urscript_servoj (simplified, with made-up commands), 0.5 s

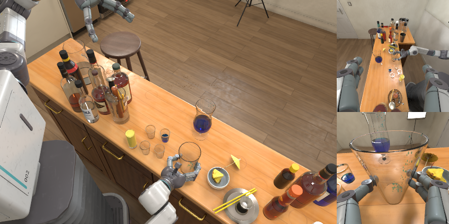R joints 22 26 -35 94 -127 32 -112, 586 6 67, 65 65 -39, 71 -71 0, 64, tips 0 -42 145, 12 40 146, -12 39 147. L joints 74 103 -41 119 -45 67 -116, 371 300 509, 54 -63 -57, -76 -65 0, 126, tips 0 75 145, 12 -74 147, -12 -74 147. Torso joints 431. Camera 447 -412 970, 9 60 -80, 99 -15 0
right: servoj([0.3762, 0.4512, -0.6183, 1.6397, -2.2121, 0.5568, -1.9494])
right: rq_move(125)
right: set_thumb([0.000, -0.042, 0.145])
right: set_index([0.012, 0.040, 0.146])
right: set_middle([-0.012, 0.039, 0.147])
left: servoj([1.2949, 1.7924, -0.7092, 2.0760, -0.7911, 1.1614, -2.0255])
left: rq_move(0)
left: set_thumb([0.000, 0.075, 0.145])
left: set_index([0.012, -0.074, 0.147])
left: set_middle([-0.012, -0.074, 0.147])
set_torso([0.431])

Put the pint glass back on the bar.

right: servoj([0.3760, 0.4508, -0.6185, 1.6386, -2.2127, 0.5581, -1.9482])
right: rq_move(104)
right: set_thumb([0.000, -0.047, 0.145])
right: set_index([0.012, 0.047, 0.146])
right: set_middle([-0.012, 0.047, 0.146])
left: servoj([1.2944, 1.7916, -0.7085, 2.0754, -0.7917, 1.1618, -2.0251])
